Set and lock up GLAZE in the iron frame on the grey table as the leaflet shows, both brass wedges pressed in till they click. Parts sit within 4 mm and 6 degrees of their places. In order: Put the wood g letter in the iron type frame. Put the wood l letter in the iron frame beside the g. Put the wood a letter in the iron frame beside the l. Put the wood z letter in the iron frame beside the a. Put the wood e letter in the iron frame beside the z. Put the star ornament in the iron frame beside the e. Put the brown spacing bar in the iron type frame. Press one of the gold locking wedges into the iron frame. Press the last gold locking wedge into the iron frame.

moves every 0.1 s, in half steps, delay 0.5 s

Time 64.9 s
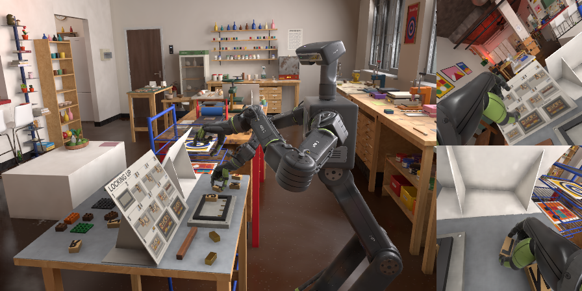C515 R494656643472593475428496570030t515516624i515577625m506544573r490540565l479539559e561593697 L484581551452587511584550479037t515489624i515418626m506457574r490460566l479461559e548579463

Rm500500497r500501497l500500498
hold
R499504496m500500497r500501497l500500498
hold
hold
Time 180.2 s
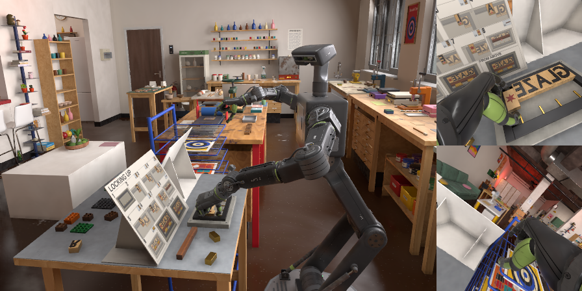C515 R501583699450587498413450501037t515511624i515582626m506544574r490540566l478540559e588562766 L485651566501592539598506483044t515496624i514418625m507455563r490457556l478458551e570582507

L496498501t500503500i499488501m499500504r500500502l500500502
Li499485501l500500502
Lt500504499i499484500r500500502
L506498500t500502500i500496500r500500502l500500502
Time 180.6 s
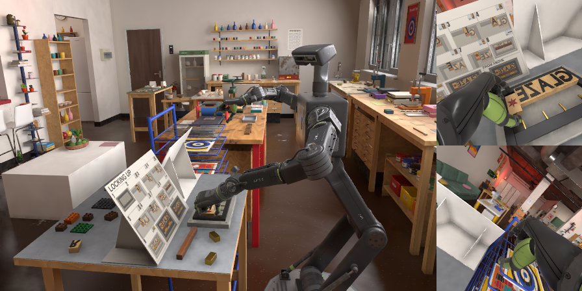C515 R501583699450587498413450501037t515511624i515582626m506544574r490540566l478540559e588562766 L482650567490591541597518484037t515492625i516423625m507456572r490460564l479461557e571583507

L510498498i500502500r500500502
L510496498t500499500i500504500
Ll500501501
L504498501
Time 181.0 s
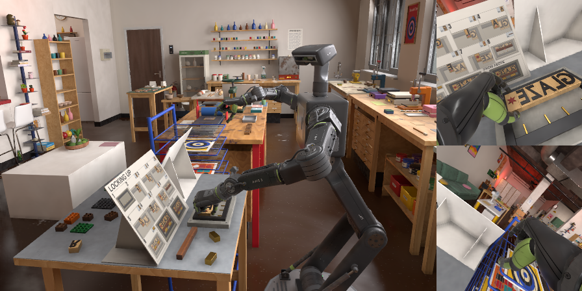C515 R501583699450587498413450501037t515511624i515582626m506544574r490540566l478540559e588562766 L481649567488590541597520484035t515488624i515420626m506457573r490459563l479460557e570583508

hold
hold
L501480501
L501462496t500495500i500506500
